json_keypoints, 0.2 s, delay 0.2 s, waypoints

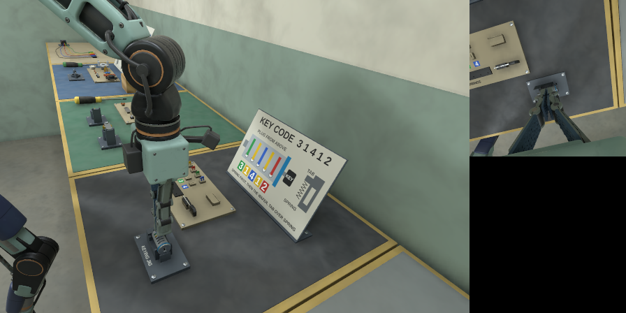R 610 -152 74, -1 0 -100, 50 -87 0, 1. Camera 698 -536 437, 7 87 -49, 100 -3 9
{"arm": {"points": [610.6, -152.6, 193.6, 604.9, -143.4, 73.6, 615.1, -161.4, 73.6]}}

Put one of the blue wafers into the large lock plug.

{"arm": {"points": [610.0, -151.6, 186.0, 605.5, -142.9, 66.0, 615.4, -160.3, 66.0]}}
